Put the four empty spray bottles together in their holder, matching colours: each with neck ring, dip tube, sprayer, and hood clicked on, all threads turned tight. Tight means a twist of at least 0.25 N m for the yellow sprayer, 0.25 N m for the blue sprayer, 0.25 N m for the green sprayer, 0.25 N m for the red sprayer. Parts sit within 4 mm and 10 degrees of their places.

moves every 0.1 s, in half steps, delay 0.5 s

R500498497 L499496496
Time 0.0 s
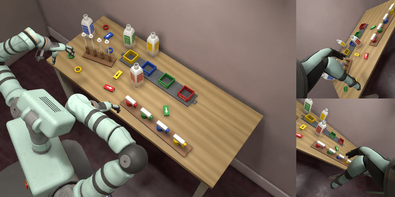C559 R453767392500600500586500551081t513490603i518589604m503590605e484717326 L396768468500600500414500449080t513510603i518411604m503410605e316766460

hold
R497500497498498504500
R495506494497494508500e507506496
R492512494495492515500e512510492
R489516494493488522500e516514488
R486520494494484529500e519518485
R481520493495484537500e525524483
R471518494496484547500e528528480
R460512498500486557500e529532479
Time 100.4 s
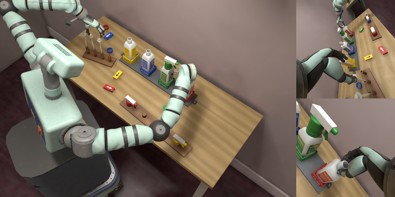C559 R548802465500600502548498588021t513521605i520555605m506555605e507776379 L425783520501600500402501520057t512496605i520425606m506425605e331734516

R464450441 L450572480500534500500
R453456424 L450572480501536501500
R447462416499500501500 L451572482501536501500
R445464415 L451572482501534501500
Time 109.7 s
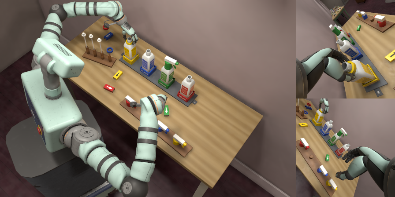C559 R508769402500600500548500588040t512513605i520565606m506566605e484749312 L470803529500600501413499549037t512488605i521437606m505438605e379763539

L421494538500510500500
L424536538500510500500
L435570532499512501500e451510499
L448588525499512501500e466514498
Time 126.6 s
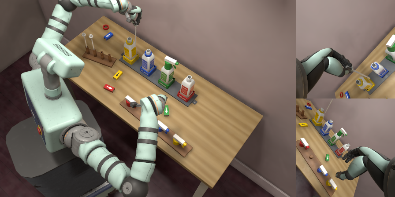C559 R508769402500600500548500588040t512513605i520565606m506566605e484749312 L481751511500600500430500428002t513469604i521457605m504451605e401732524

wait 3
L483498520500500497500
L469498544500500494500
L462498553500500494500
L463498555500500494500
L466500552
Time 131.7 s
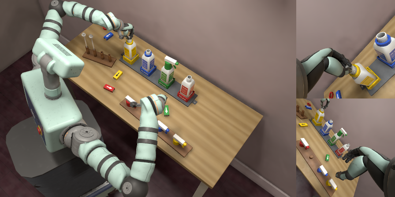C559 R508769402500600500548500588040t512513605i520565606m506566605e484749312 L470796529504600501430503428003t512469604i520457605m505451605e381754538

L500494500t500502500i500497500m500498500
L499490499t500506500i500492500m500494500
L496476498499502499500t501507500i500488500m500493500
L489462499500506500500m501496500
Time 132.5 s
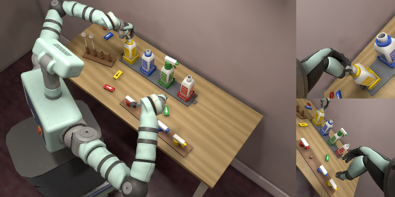C559 R508769402500600500548500588040t512513605i520565606m506566605e484749312 L470794529504600501430503428014t512475604i520451605m504445605e381754538

L403498512500524503500
L400500511500524503500
L399502510498526504500
L399502510498526504500
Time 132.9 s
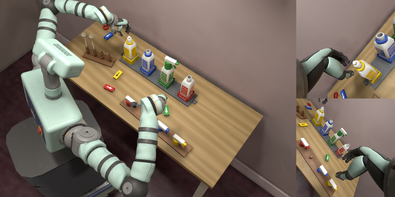C559 R508769402500600500548500588040t512513605i520565606m506566605e484749312 L462788529504600500424504436023t513479604i520443605m505442605e373751538

L405504510500524503500
L413508508500524503500
L430514506500520503500e447498453
L452518506500514503500
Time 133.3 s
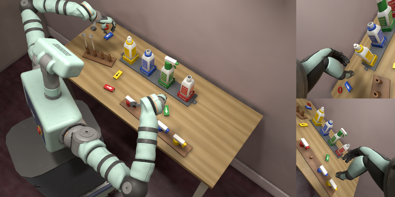C559 R507769402500600500548500588040t512513605i520565606m506566605e484749312 L440788532503600500413502451023t513479604i520443605m505442605e348747532

L474512504
hold
hold
L497498497
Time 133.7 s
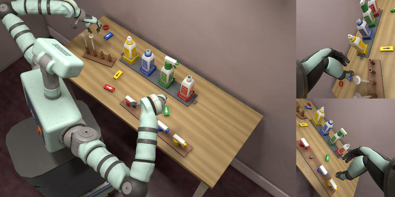C559 R507769402500600500548500588040t512513605i520565606m506566605e484749313 L421790534501600500405501468023t513479604i520443605m505442605e327741517

hold
hold
hold
L500510500500502500500
L500524500
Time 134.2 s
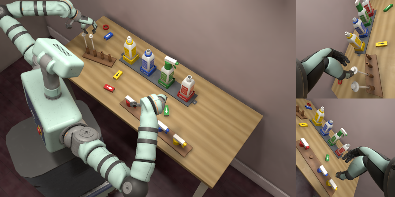C559 R508769402500600500548500588040t512513605i520565606m506566605e485749313 L416792535500600500404500472023t513479604i520443605m505442605e322742513

L497524500
L497516500
L499508499
L499504499
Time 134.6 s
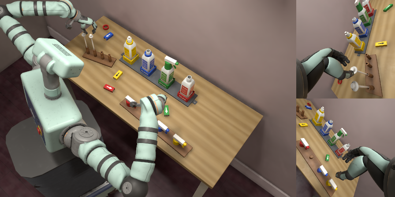C559 R507769402500600500548500588040t512513605i520565606m506566605e485749313 L416793535500600500404500472023t513479604i520443605m505442605e322742513

hold
hold
hold
hold
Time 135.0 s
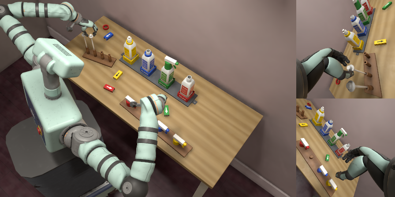C559 R507769402500600500548500588040t512513605i520565606m506566605e485749313 L416798535500600500404500473023t513479604i520443605m505442605e323742514

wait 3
Lt500495500i500504500m500505500
hold
Lt500495500i500504500m500505500
Lt500496500i500504500m500505500
Lt500496500i500504500m500505500
Lt500501500i500504501m500501500
Li500504500m500500499
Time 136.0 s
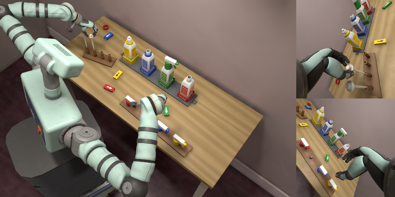C559 R507769402500600500548500588040t512513605i520565606m506566605e485749313 L416798535500600500404500473021t513478604i520444605m505444605e323742514

Li499505500
Li499506500
Li500505500
Lt500496499i500501499m500501500
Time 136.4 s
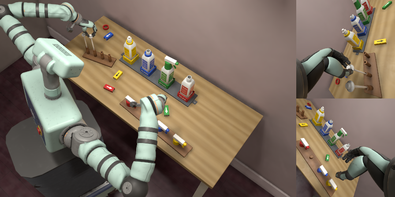C559 R507769402500600500548500588040t512513605i520565606m506566605e485749313 L416798535500600500404500473012t513474605i520449605m506449606e323742514

Lt501491498i499501498m500503499
Lt501488497i499503498m500504498
Lt501494498i499503498m500502499
L497486497t501496499
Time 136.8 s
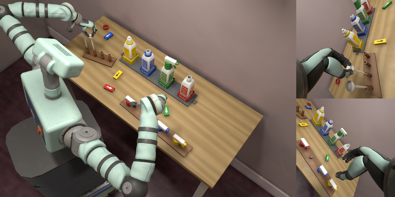C559 R507769402500600500548500588040t512513605i520565606m506566605e485749313 L416798535500600500404500473011t513475605i520454606m505449605e323742514

L497468497t501495499i498505498
L499448499t501493499i499506499
L499432499m500501500
L497418500t501493498m500502500
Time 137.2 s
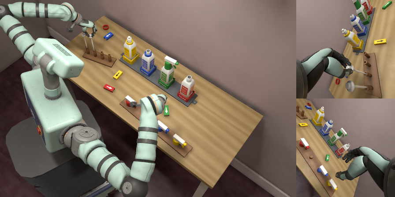C559 R507769402500600500548500588040t512513605i520565606m506566605e485749313 L416798535500600500404500473007t513472604i520452606m506451604e323742514

L497406500t501493498i498507498m500504499
L501398499t501492498e512504516
L503396497t501491497i498506498m499505498e523504525
L515400492t501490497m499505498
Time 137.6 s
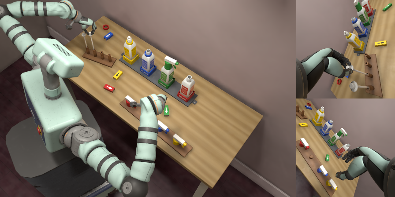C559 R507769402500600500548500588040t512513605i520565606m506566605e485749313 L416792535500600500404500473007t513472604i520452606m506451604e322742513

L533408483
L558430472t502490497
L580458463
L593478460
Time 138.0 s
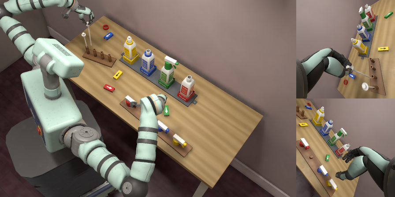C559 R507769402500600500548500588040t512513605i520565606m506566605e485749313 L416772535500600500404500473005t512471604i520455606m506451605e323742514

L596488457
L596492454e617506532
L593492454e612494515
L593492454e612494505
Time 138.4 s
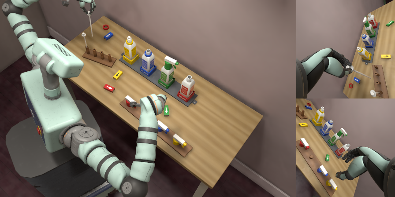C559 R507769402500600500548500587040t512513605i520565606m506566605e485749313 L423753532500600500404500473005t512471604i520455606m505452605e336742524

L593492454
L593494457
L587498460
L574504466
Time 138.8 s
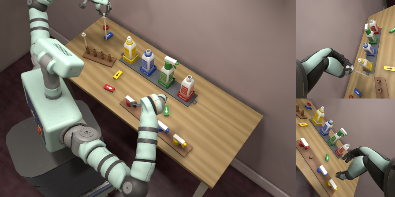C559 R508769402500600500548500588040t512513605i520565606m506566605e485749313 L445750523499600499404499473005t512471604i520455606m505452605e362745535

L557512473
L533512483
L512506495
hold
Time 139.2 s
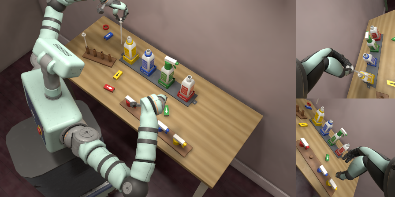C559 R508769402500600500548500587040t512513605i520565606m506566605e484749313 L466749513499600500404499473005t512471604i520455606m505452605e386743534

hold
hold
hold
hold
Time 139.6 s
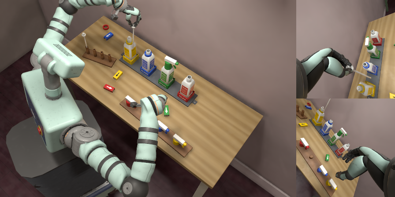C559 R508769402500600500548500588040t512513605i520565606m506566605e484749313 L479751507499600500404499473005t512471604i520455606m505452605e398743530

hold
hold
hold
hold
L496496501
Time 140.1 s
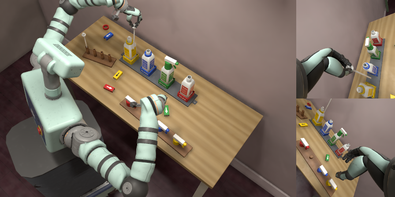C559 R508769402500600500548500587040t512513605i520565606m506566605e484749312 L479751507500600500404500473005t512471604i520455606m505452605e399743530

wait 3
L540498499502500496500
L579498499503500492500
L577502499
L554504497
L528506499
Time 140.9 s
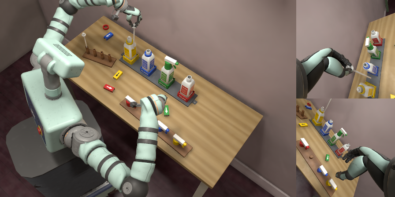C559 R508769402500600500548500588040t512513605i520565606m506566605e484749313 L479751508500600500404500473005t512471604i520455606m505452605e398743531

L508508500500500497500
hold
hold
hold
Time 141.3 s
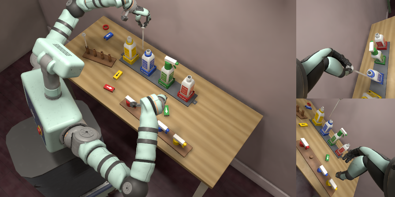C559 R508769402500600500548500587040t512513605i520565606m506566605e484749313 L492752508503600501404503473005t512471604i520455606m505452605e408745526

hold
hold
L497498500
hold
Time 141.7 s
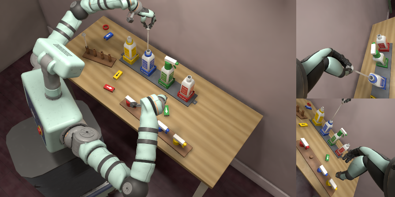C559 R507769402500600500548500588040t512513605i520565606m506566605e484749312 L496753507504600501404504473005t512471604i520455606m505452605e411746525

hold
L500504500
L501512499
L500520500t501490497
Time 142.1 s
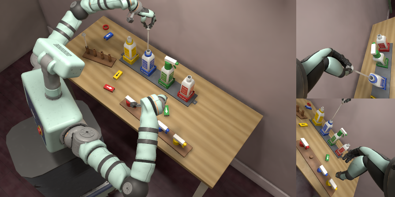C559 R508769402500600500548500588040t512513605i520565606m506566605e484749312 L496754507504600501404504473005t512471604i520455606m505452605e411746525

L497530500
L496552501
L496574501
L494590500
L494598500
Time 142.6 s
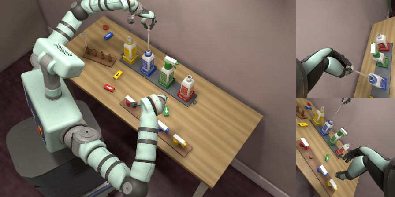C559 R508769402500600500548500588040t512513605i520565606m506566605e484749312 L497756507504600501404504473005t512471604i520455606m505452605e411747525

L496594501e492562512
L497586500
L496566498
L496542498
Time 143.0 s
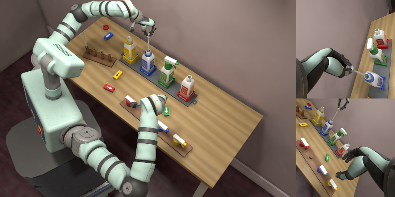C559 R508769402500600500548500588040t512513605i520565606m506566605e484749312 L497770507504600501404504473005t512471604i520455606m505452605e410753528

L497522500
L497510500
L497502500
hold
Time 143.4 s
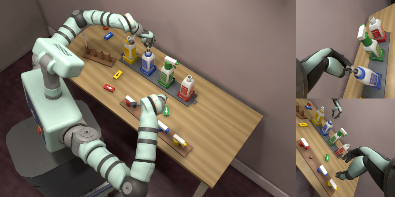C559 R508769402500600500548500588040t512513605i520565606m506566605e484749312 L496790508504600501404504473005t512471604i520455606m505452605e407766531

L497498500
hold
Lt501493497i499504498m500504498
Lt500498499i500501499m500501499
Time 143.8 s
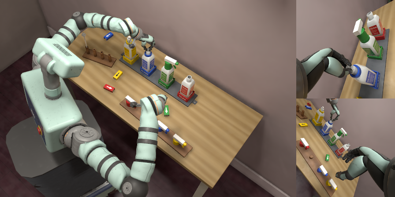C559 R508769402500600500548500588040t512513605i520565606m506566605e484749312 L496795508504600501404504473005t512471604i520455606m505452605e406769532

L497498500t500501500i500499500m500499500
Lt500501500i500498500m500498500
Lt500502500i500498500m500498500
L497494500t500502500i500497500m500498500
L497488500t500505500i500493500m500494500
L494474503t501510500i500486500m500489500
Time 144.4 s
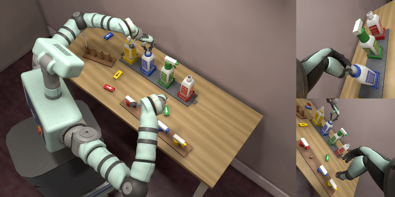C559 R508769402500600500548500588040t512513605i520565606m506566605e484749312 L496795508504600501404504473006t512472604i520455605m505451605e406770532

L490462509500498500500t501515500i500483500m500485500
L476460527500496500500t501517500i500481500m500483501
L460464549500496500500t500515500i500485500m500486501
L445472565500496500500t500509500
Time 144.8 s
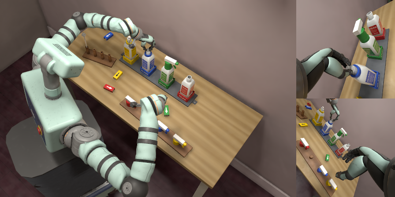C559 R508769402500600500548500588040t512513605i520565606m506566605e484749312 L496795508504600501404504473011t512474604i520452605m505449605e406770532

L438480574500494500500t500504500
L436490579499494501500
L435504580500494503500
L436520579501494501500
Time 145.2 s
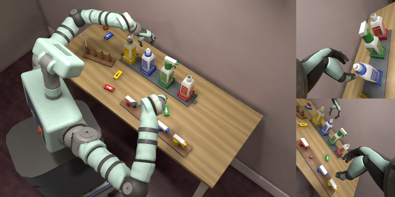C559 R508769402500600500548500588040t512513605i520565606m506566605e484749312 L493788512504600501404504471047t513491604i520431606m505431605e404766533

L438534574500494500500
L439542573499494501500
L441548572500494503500
L442550570501494501500
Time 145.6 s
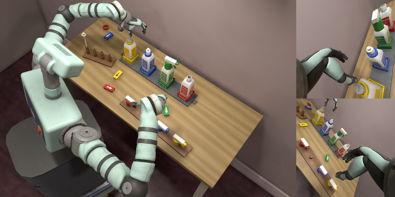C559 R507769402500600500548500588040t512513605i520565606m506566605e484749312 L480785528503600500406503467059t513497604i520425606m505425606e389764538

L442550570500494500500
L442550570501492501500
L442548570501492501500
L442548568499494501500
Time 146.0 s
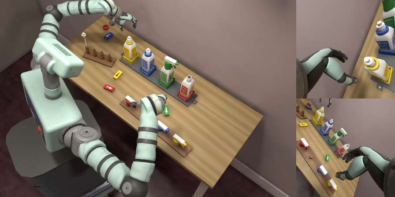C559 R507769402500600500548500588040t512513605i520565606m506566605e484749312 L467794545503600500407503463059t513497604i520425606m505425606e373765540

L442550568499494501500
L442550570501494501500
L442550570501494501500
L442550570501494501500
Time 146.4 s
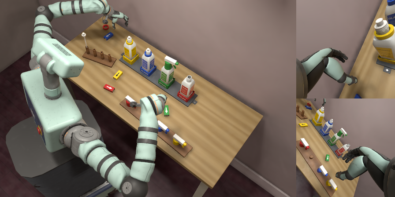C559 R507769402500600500548500588040t512513605i520565606m506566605e484749312 L454806561502600501409502459059t513497604i520425606m505425606e360766539

L444550566500494500500
L449554559500494500500
L456558553501494501500
L470554535501494501500
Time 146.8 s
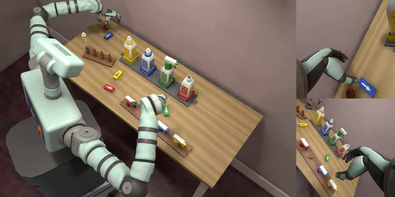C559 R507769402500600500548500588040t512513605i520565606m506566605e484749312 L442817577501600500411501455059t513497604i520425606m505425606e353767538

L483546517
L493526507501498501500
L497506500
hold
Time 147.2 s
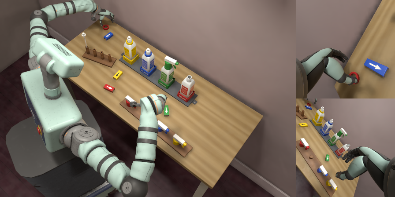C559 R507769402500600500548500588040t512513605i520565606m506566605e484749312 L430830592501600500413501451059t513497604i520425606m505425606e352772537

hold
hold
hold
hold
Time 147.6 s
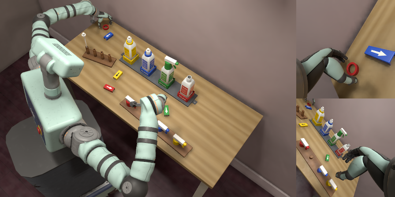C559 R507769402500600500548500588040t512513605i520565606m506566605e484749313 L427838596500600500414500449059t513497604i520425606m505425606e353778538

hold
hold
L502496496
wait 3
L497508497t500494500i500505500m500506500
L497518497t500488500i500510500m500511500
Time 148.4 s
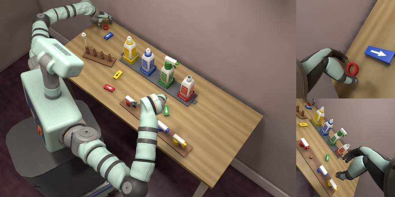C559 R507769402500600500548500588040t512513605i520565606m506566605e484749313 L427838596500600500414500449059t513497604i520425606m505425606e353778538

L497516497t500488500i500511500m500512500
L500508497t500493500m500505499
Lt500496500i500502500m500503499
Lt501492499i499503500m500504499
Lt501487498i499505499m500507499
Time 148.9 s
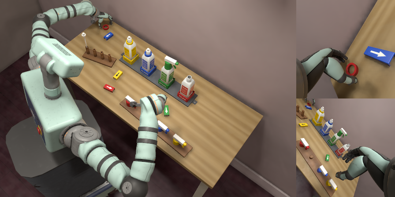C559 R507769402500600500548500588040t512513605i520565606m506566605e484749313 L427839595500600500414500449056t513496604i520426606m505426606e353778538

L499494499
L500478494t500487497i500507498m500509498
L505460490i500507499
L516448475
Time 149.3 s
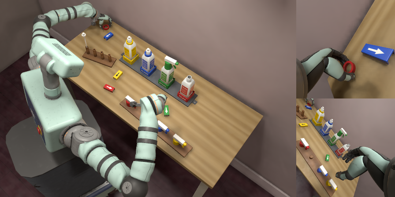C559 R507769402500600500548500588040t512513605i520565606m506566605e484749313 L427842595500600500414500449036t513486605i520436606m505436605e354780537

L529444461t501489498i499505499m500507498
L540440448t501490498i499504499
L547438439t501488498i499505499
L550438433t501487497m500508498
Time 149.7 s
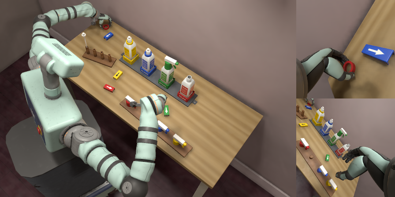C559 R507769402500600500548500588040t512513605i520565606m506566605e484749313 L427841595500600500414500449033t513484604i520438605m505437605e353779537

L552438432t501486497i499506499
L553438431
L553436431
L552436432
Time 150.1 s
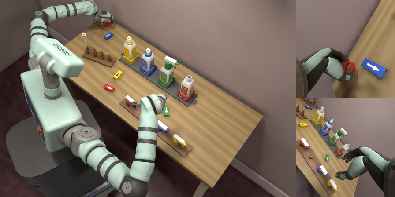C559 R507769402500600500548500588040t512513605i520565606m506566605e484749313 L433829588500600500414500449033t513484604i520438605m505438605e352772537

L552438432
L553438431
L553436431
L552438432
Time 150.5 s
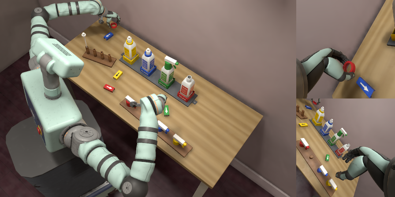C559 R507769402500600500548500588040t512513605i520565606m506566605e484749313 L445816573500600501414500449033t513484604i520438605m505438605e355768538

L553440431
L556446428
L558452427
L558460424
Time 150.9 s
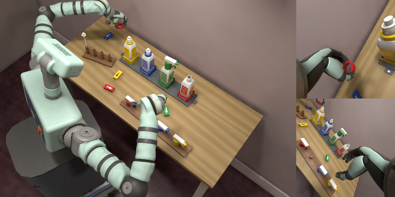C559 R507769402500600500548500587040t512513605i520565606m506566605e484749313 L457803558500600500414500449033t513484604i520438605m505438605e363767539

L561468421
L563474420
L563476420
L561478418
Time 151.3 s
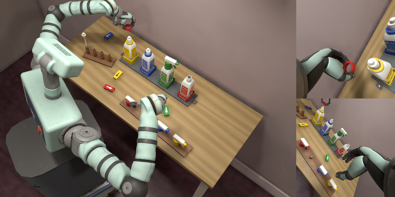C559 R507769402500600500548500587040t512513605i520565606m506566605e484749313 L469791543500600500414500449033t513484604i520438605m505438605e377765540

L560480420
L558482424
L555488429
L544498442
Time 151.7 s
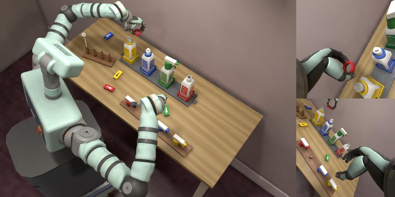C559 R508769402500600500548500587040t512513605i520565606m506566605e484749312 L483784526499600500414500449033t513484604i520438605m505438605e395762536

L531506459
L513506478t500488498i500504499m500507498
L500502494t500490499i500503500m500506499
hold
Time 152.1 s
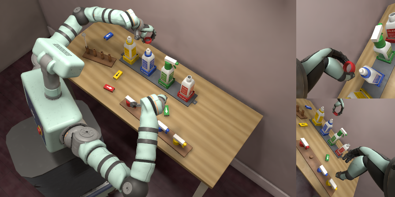C559 R508769402500600500548500587040t512513605i520565606m506566605e484749312 L497780508499600500414500449033t513484604i520438605m505438605e413758527

hold
Li500504499
hold
hold
